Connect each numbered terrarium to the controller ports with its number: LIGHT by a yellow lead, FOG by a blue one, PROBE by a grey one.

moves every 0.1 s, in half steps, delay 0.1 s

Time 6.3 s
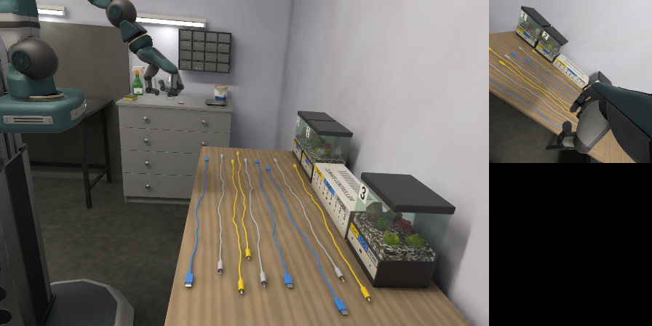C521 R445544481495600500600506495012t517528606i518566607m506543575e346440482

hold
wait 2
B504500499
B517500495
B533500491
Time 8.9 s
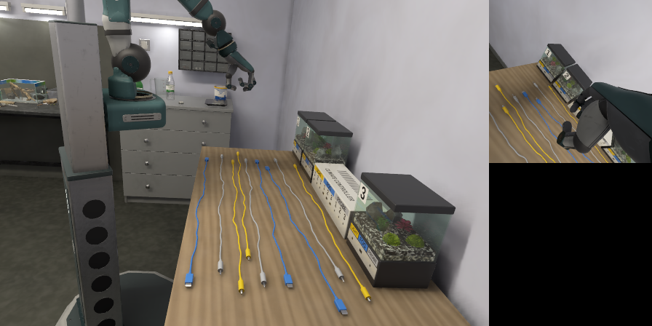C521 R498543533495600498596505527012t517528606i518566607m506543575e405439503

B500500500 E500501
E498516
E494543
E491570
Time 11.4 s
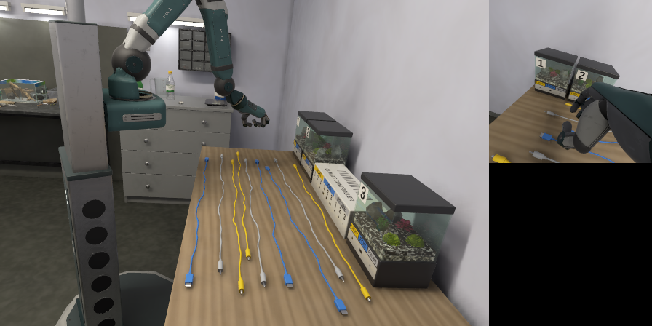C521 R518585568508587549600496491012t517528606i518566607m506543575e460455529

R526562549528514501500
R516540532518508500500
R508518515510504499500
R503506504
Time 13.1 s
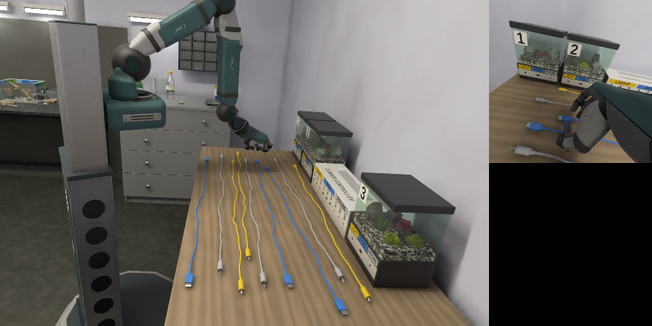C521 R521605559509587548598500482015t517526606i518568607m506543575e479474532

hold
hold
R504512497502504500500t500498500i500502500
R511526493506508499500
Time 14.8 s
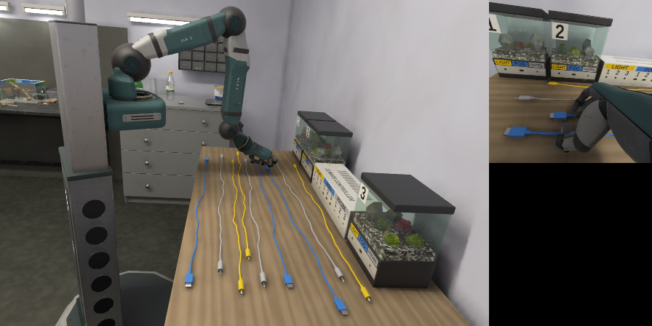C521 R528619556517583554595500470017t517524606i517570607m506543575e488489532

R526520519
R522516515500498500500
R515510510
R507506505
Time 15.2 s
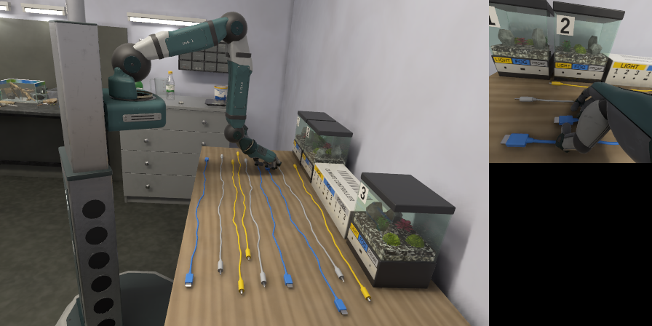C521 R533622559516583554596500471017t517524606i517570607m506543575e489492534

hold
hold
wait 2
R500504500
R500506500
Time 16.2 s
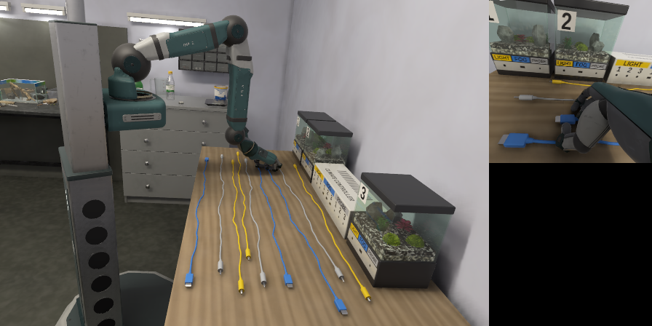C521 R534624560516583554596500472017t517524606i517570607m506543575e490495534

R500506498
R500508500
R500508500
R500500500t499500500
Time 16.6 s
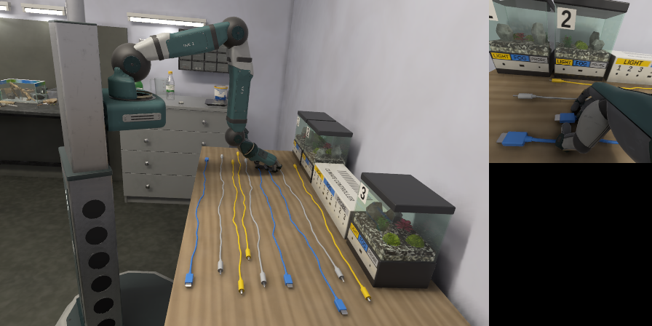C521 R534625560516582554596500471017t518524606i517570607m506543575e490496534

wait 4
Rt499500500
hold
R502504502
R502506502
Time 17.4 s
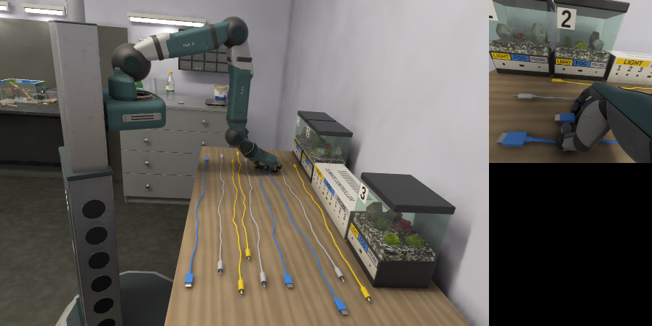C521 R534625560516583554596500471017t517524606i517570607m506543575e490496534

Ri500500501
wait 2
Rt500505501i501495501
Rt500505500
Ri500495500
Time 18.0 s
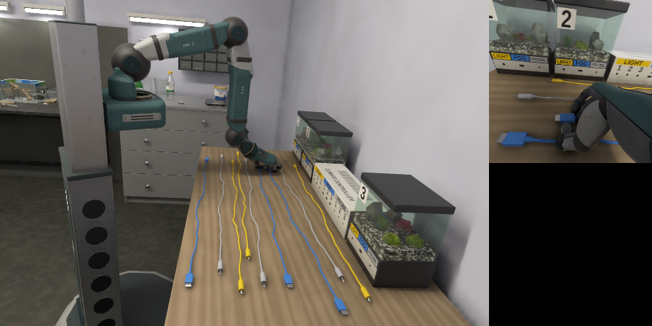C521 R534625560516583554596500472015t518525607i518567608m506543575e490496534

Ri500495500
Ri500495500
Rt499502500i500495500
Rt499498500i500495500
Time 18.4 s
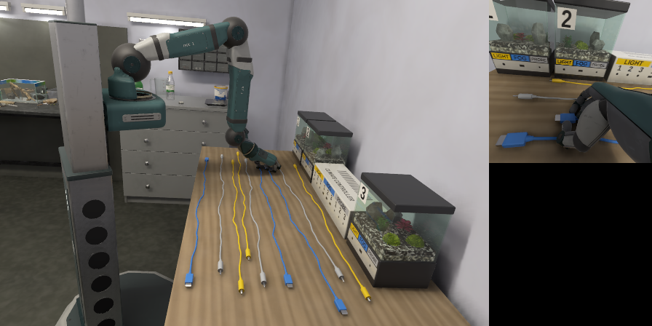C521 R534625560516582554596500472010t518528606i518563608m506543575e490496534

Ri500498500
Rt500510496i501491495m500500498
Rt501520491i503484490m500500497
Rt502526487i504480486m500500497
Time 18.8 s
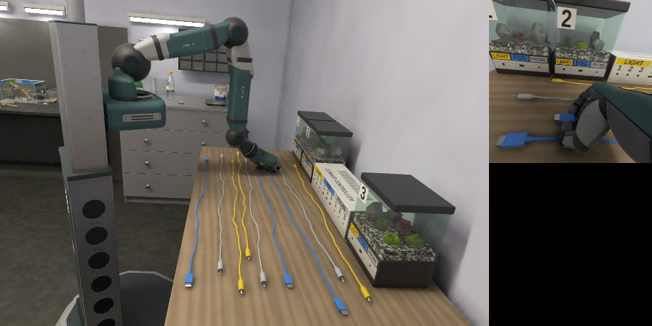C521 R534626560516583554596500472006t518530605i519558606m506543573e490496534

R500504500500500498500i504480487m500500497
Rt502524487i503479486m500500497
R502504500t502524486i504478485m500500497
Rt502525485m500500497
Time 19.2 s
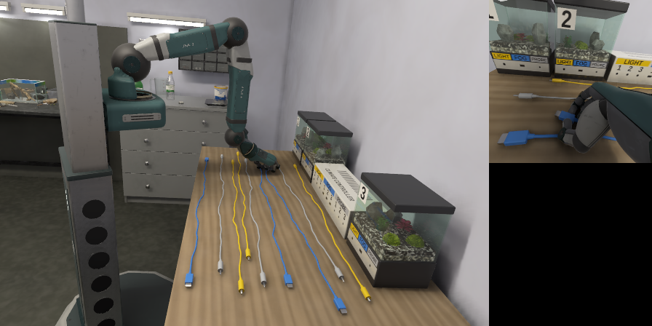C521 R534625560516582554596500472004t519532607i519559608m506543570e491496534

R502502500
R500496500t502525484i505477484m500500497
R498486498
R489472491502504504500t502523484i505478484m500500497
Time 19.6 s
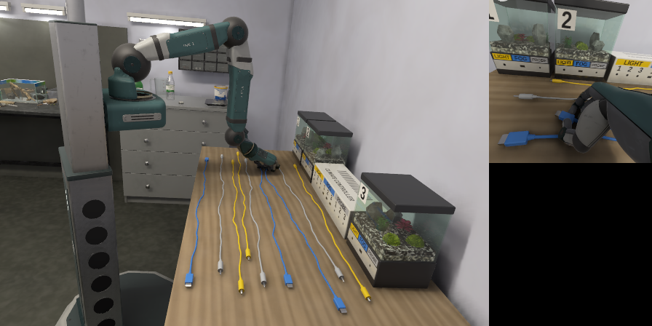C521 R534625560516582554596500472003t519533607i518559608m506543566e490496534

R475460477505510513500t501520487i504481487m500500497
R456454461508518521500t500516491i503484491
R440454449509524527500t500512493i503487493m500501498
R427460439511530529500t500515491i502485491
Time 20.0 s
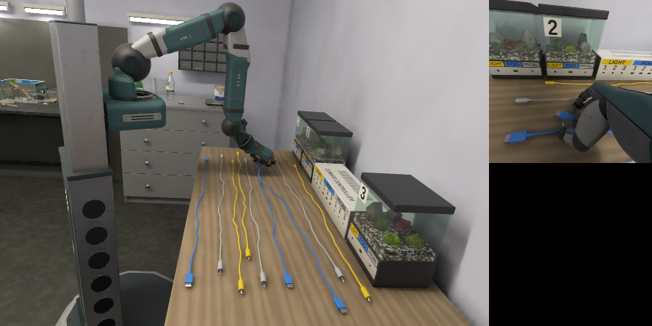C521 R527616554513582556592511463003t519533607i519559609m506543563e487486531

R421468434510534531500t501517490i501483489m500502499
R420486430510538533500t503520488i497482487
R419504432510540535500t504522486i500479485m500501500
R422516440510540535500t505524484i504477482
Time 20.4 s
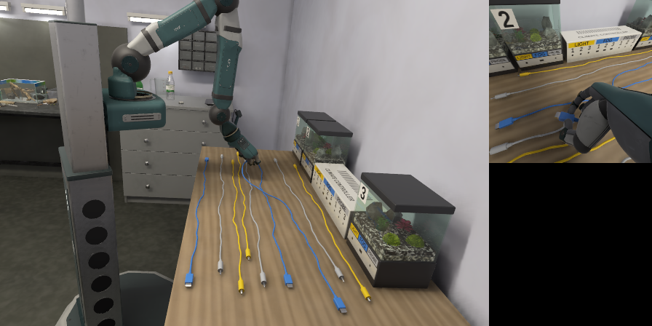C521 R510611540509580560574534443004t517533607i519559609m506545562e481473524

R430520459508540537500t504525483
R450516500507534543500
R473510543504528547500
R493510580498522548500
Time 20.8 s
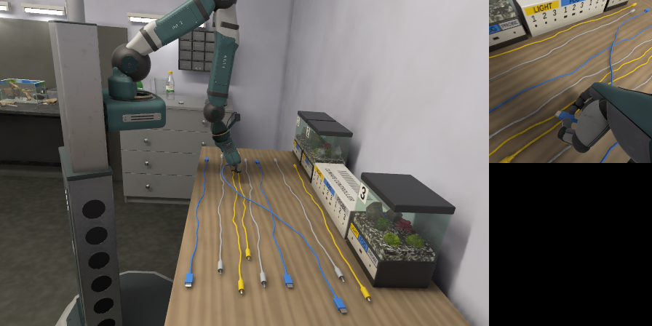C521 R497614536503578563543555429004t520533607i518558609m506545562e480471521

R511512596492520547500
R534514591487522543500
R555514577486524535500
R574516559487522527500
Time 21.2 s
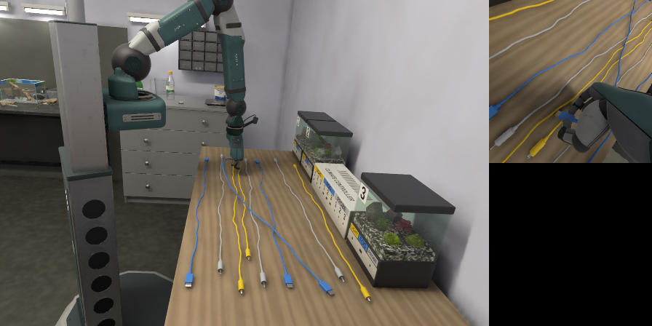C521 R500617554488580558511559420004t520533607i518558609m506545562e477472534

R578518541488520519500
R561514525493514511500
R537510514
R517506506500502500500
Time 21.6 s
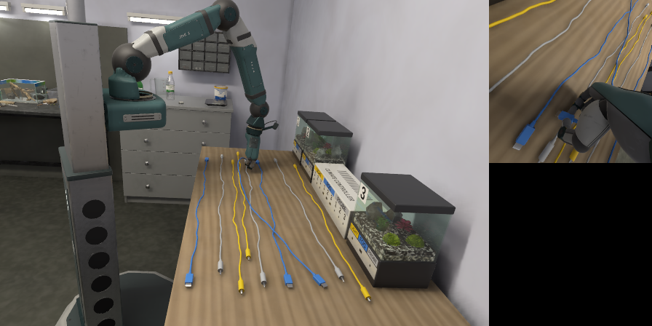C521 R514620562485583554494554416004t520533608i518558609m506545562e482482539

R506502501500502500500t501522486i505479485
R502502500t501521487i505480486
Rt501520487
Rt500516490i503484489m500500499
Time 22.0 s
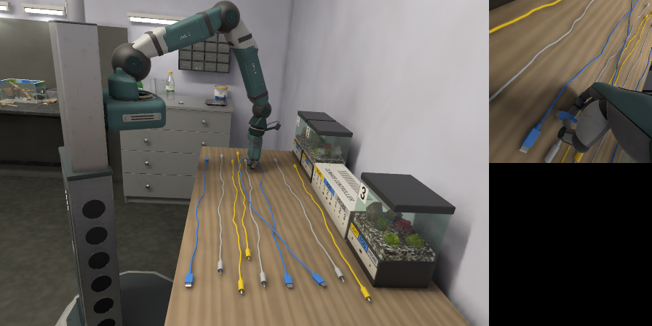C521 R516621563486583554493554416004t520532608i518558609m506545562e483484539

Rt500513493i503487492
hold
Rt500512493m500500501
hold
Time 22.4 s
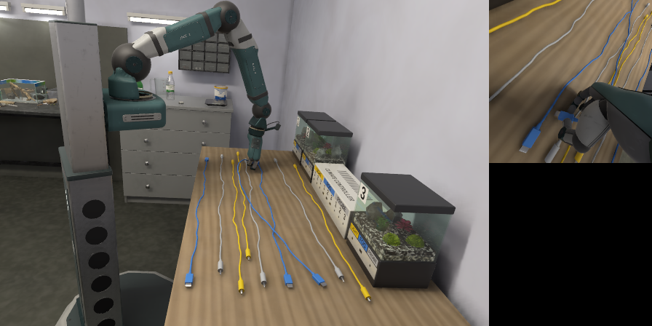C521 R516621563486583554493554416004t519533607i520558609m506545561e483484539

hold
hold
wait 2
Rt501506497i500493496
Rt501500500i500499500
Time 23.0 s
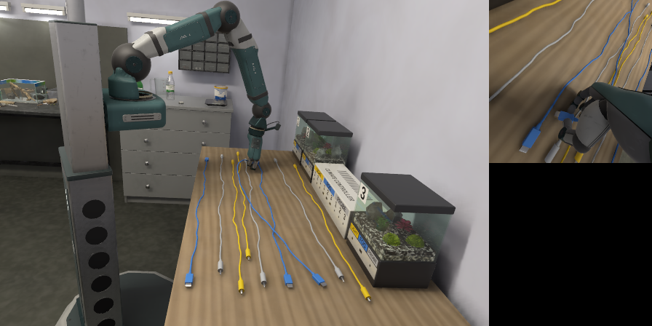C521 R516621563486583554493554416004t519533607i521558609m506545562e483484539

Rt500498500i500502500
R500498500t500495500i500504500
R500492500t499492500i499509499m500499503
R500482500t499493500i498508498m500499506
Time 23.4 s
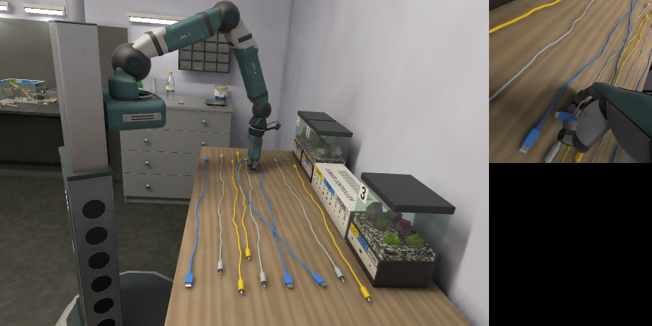C521 R516621563486583554493554416009t519529607i520561609m506545563e483484539

R502470502502496498500t499499500i498505499
R505462505505492493500t499502499i498500499m500500506
R513464510510484483500m500500506
R519472512515476476500
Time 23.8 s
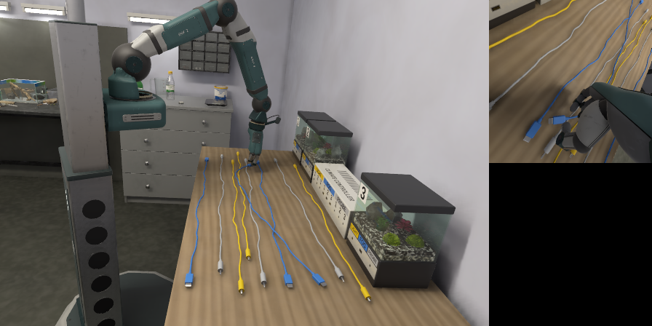C521 R517614563487582556499556417014t518526607i518567608m506544570e480479538

R524478517516468466500m500499503
R528482519517464460500
R530482522515462456500m500500501
R530484522514462453500
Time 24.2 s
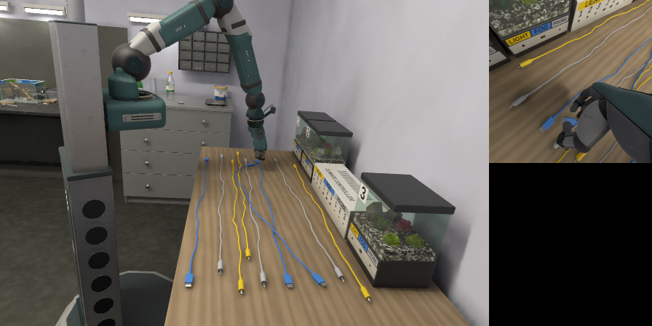C521 R521610567492578562528561426013t517527606i518567608m506543574e477474537

R530492522510462453500
R530500522508464453500
R530510522504466450500
R528520521502468450500
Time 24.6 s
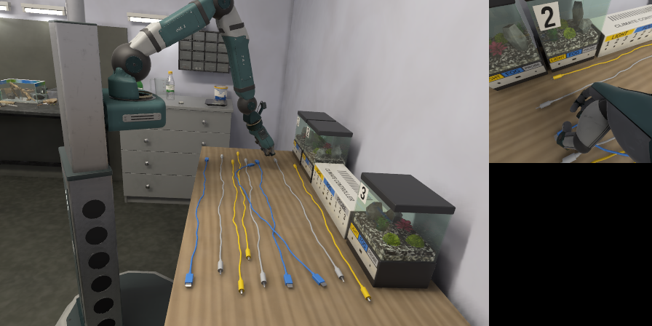C521 R529608573501574567571547447013t517527606i518567608m506544574e477474537

R527526523500468448500
R527528523498470447500
R526526521496474447500
R524524521496478451500
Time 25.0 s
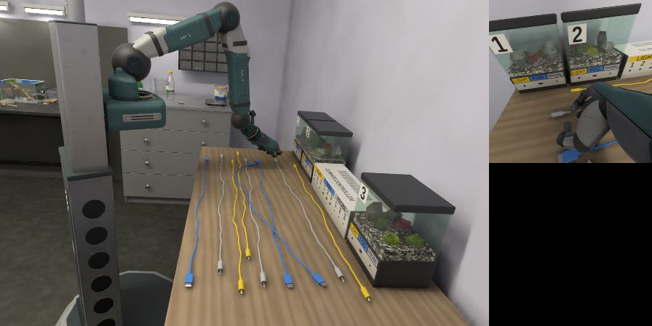C521 R535612577511573568591519464013t517527606i518567608m506544574e483485540

R516518516496486463500
R511512509499492478500
R505506505499496488500
hold
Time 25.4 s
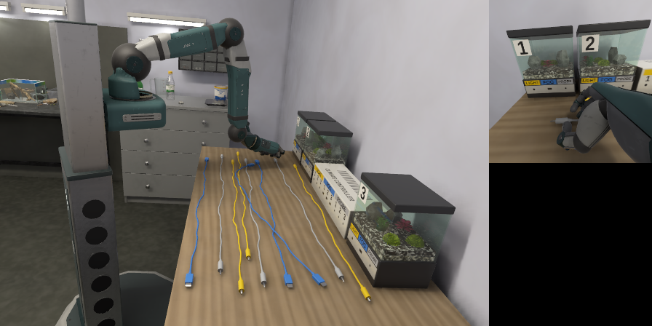C521 R539616580523570568597492476013t517527606i518567608m506544574e487496543

hold
hold
R515508508
R528516517
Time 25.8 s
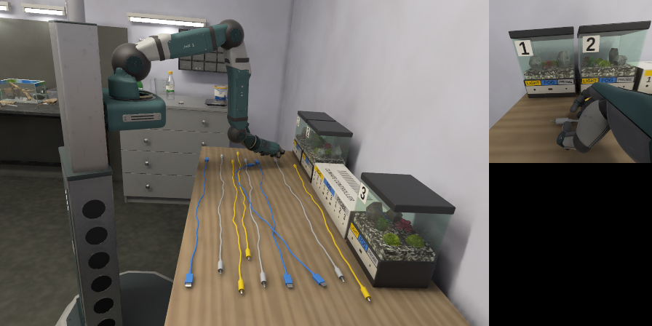C521 R539616581524569568597491476013t517527606i518567608m506544574e487498543

R528520519
R520522515500500500500
R513522508
R506522503
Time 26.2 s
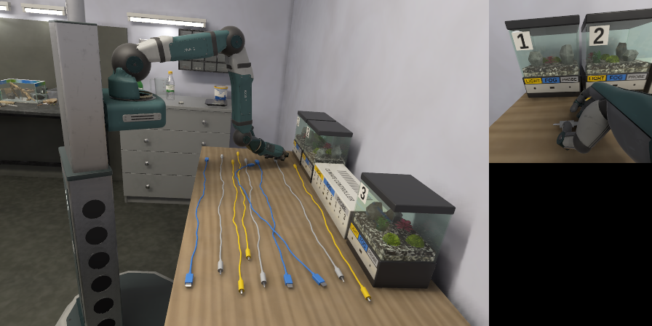C521 R545621585523569568597491476013t517527606i518567608m506544574e488502544

R502518500
R500514498
R500508498
hold
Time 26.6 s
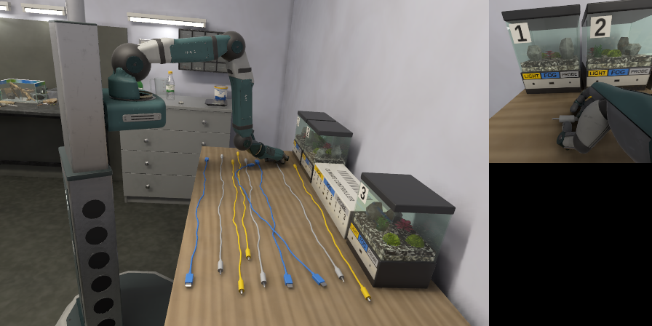C521 R545624585523569568597491476013t517527606i518567608m506544574e489507545

hold
hold
hold
hold
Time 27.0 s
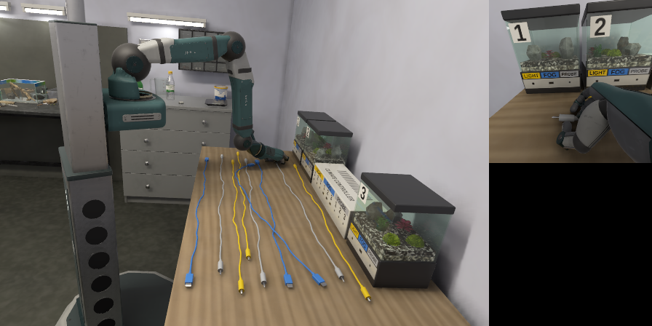C521 R545624584523569568597491476013t518527606i518567608m506544574e489507545

Rt500505500i500495500
hold
Ri500495500
Ri501495500
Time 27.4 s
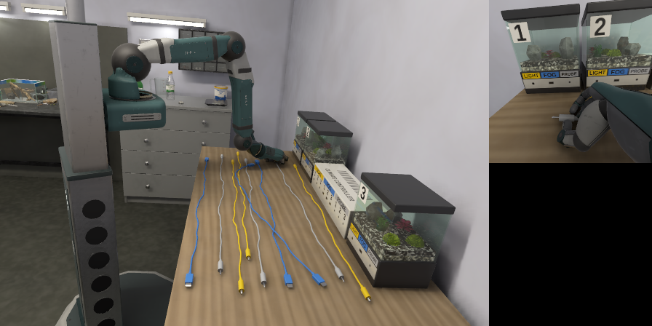C521 R545625584523569568597491476008t518531606i518563608m506544574e489507545

Ri501495500
Ri501495500
Rt499497500i500495500
Ri500497500
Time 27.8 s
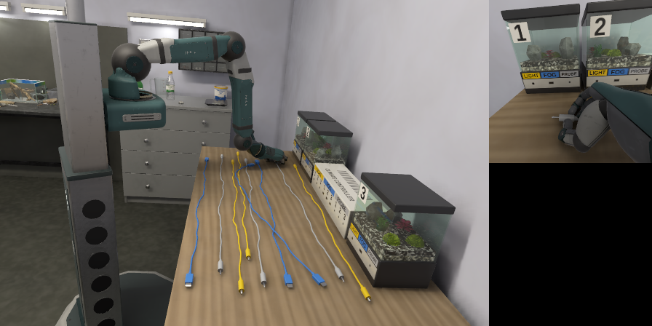C521 R545625584523569568597491476004t518532606i519558608m506544574e489507545

Rt501506498i501494497m500500499
Rt501515494i502489493m500500497
Rt503522489i504484488
Rt502519490m500500497
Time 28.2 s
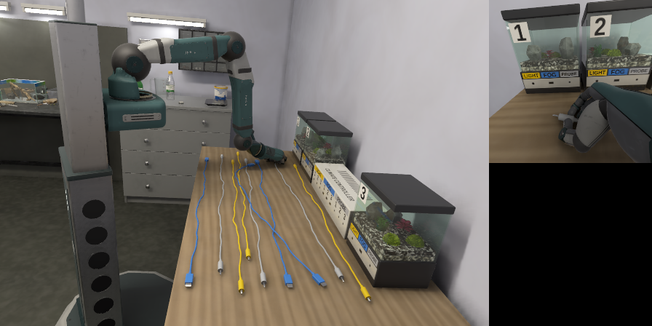C521 R545625584523569568597491476001t518533606i519555607m506544572e489507545

Rt501515492i503487492m500500497
Rt500511494i502489494m500500497
Rm500500497
Rt501511494m500500497
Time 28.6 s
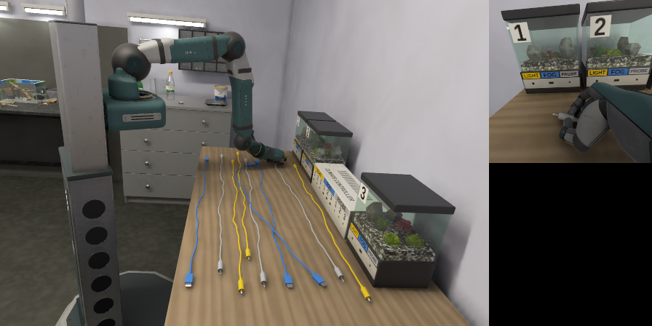C521 R545625584523569568597491476000t518534607i520556608m506544569e489507545

hold
Rm500500497
R500498500
R500492500
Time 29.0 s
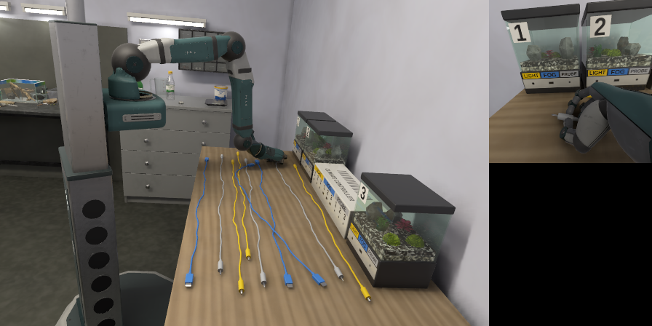C521 R545625584523569568597491476000t518534607i522556609m506544565e489507545

R502482498502502502500m500501498
R503472490503506506500
R507466477509512513500
R513462459513522524500
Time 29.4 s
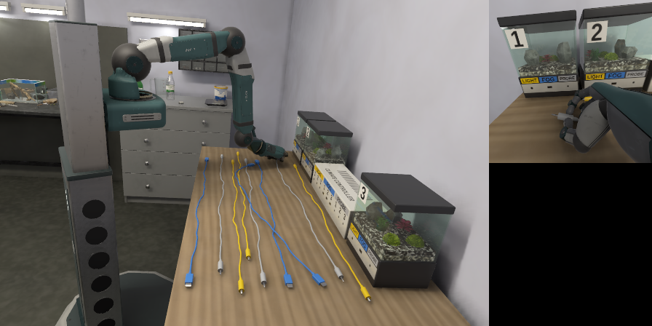C521 R546620583523569569596495473001t518534607i522556609m506545563e488503544

R519464444518532532500
R522466436522538537500t503512493i499488492
R522470432522542539500
R520474432522544539500t503515491i500486490
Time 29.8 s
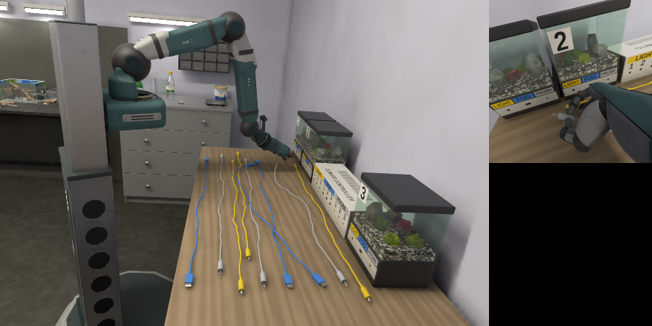C521 R550613572524564573585522452001t518535607i520556608m506545563e488492537

R520482432520544537500t503517490i504484489
R522498432520546535500t502519488i504482487
R522510432518548532500t503522486i505480485
R520518432518548532500t503524484i506479483
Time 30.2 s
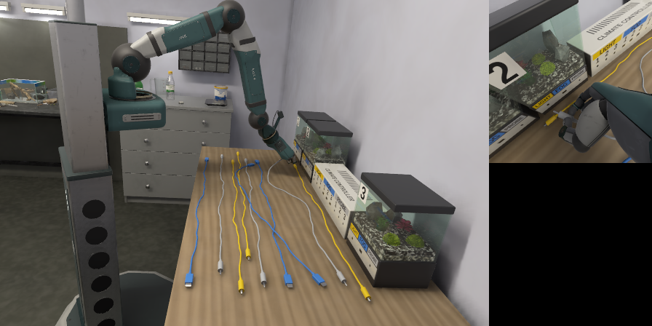C521 R554610558532560573555550434001t519535606i519556608m506545563e487484529

R520518432516548532500
R520522436515546530500
R517522446511540525500
R513518459508530517500
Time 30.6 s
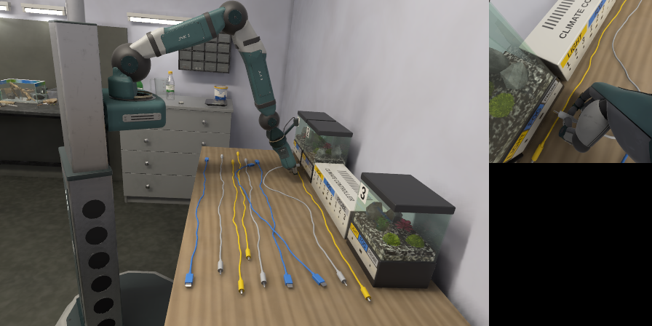C521 R559615544543561567517567428000t519535607i519556608m506545563e489485523

R507512475505518509500t502523484i505479483
R502506486502508504500t502519488i504482487m500501499
Rt501515491i503485490m500501498
Rt501511494i502489493
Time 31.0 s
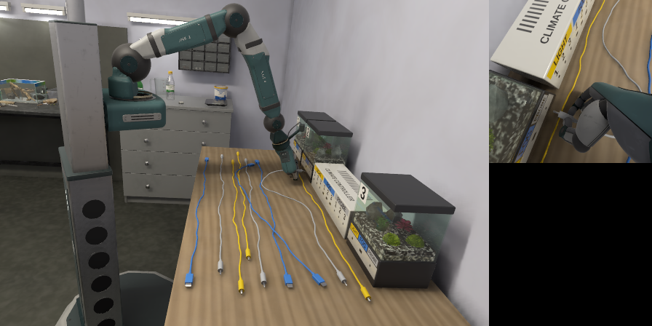C521 R560617540547562563504570429001t519535607i519556608m506545562e491488521

R500500500
Rm500499501
hold
hold
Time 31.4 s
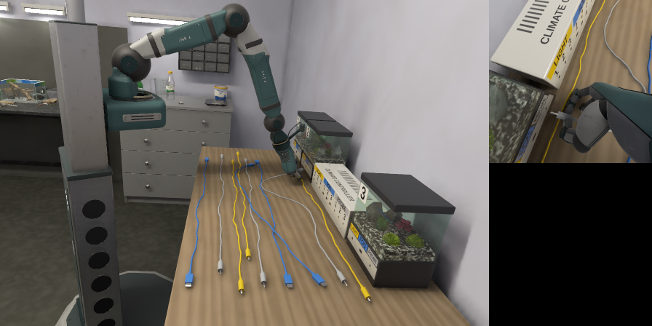C521 R560617540547562563504570429001t518534607i525555609m506545562e491488520

R500500500t503512493i496489492
R502502502503508504500
R505508511510526513500
R507512513512534516500
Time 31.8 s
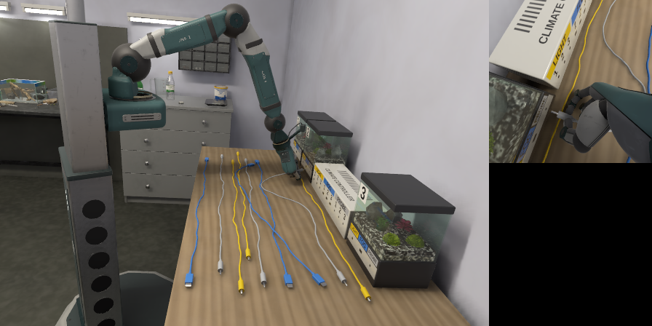C521 R561617540548562562499571430001t518534607i523555609m506545562e491488521

R511506509507522509500
R512500503
R508500499
R508500499
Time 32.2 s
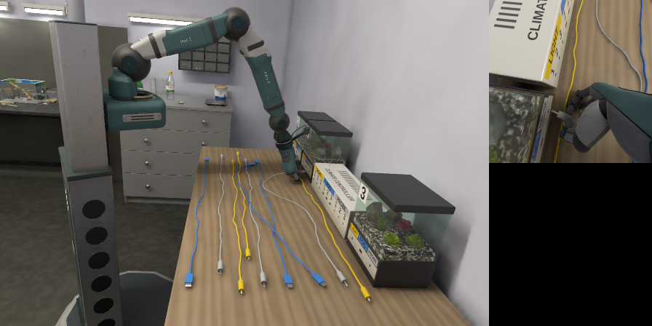C521 R563618542553562558486574434001t518534607i523556609m506545562e491490522

R510500501t504512493
R510500501
R508500499
R506498499
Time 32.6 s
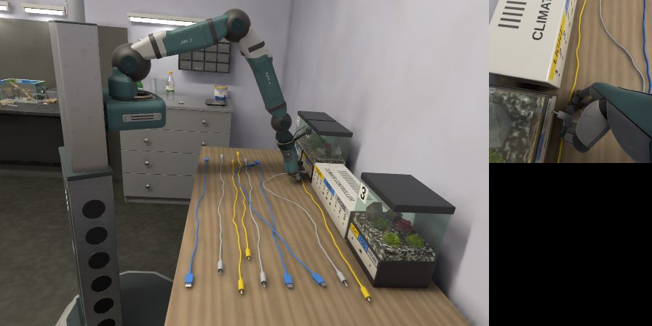C521 R564619542552562558486574434001t519534607i522556609m506545562e492491522

Rt504514492i499486490
R504500500t504517490i500484488
Rt504519488i501482486
Rt503522486i503481486
